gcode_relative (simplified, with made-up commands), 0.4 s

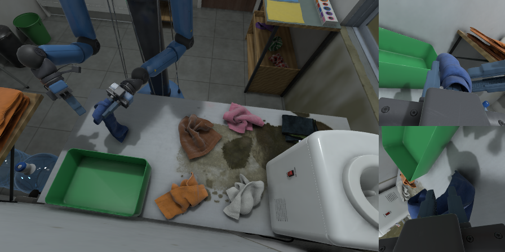R 522 -93 949, 41 53 -74, -46 -58 -67, 22. L 520 -1 954, 91 -41 -1, -38 -87 31, 11. Base. Camera 824 367 1540, -45 -5 -89, -14 99 2

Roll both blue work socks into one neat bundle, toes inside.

T2 G91 G1 X0.0 Y1.4 Z5.8 A-14.7 B6.3 C-1.3 S5.2
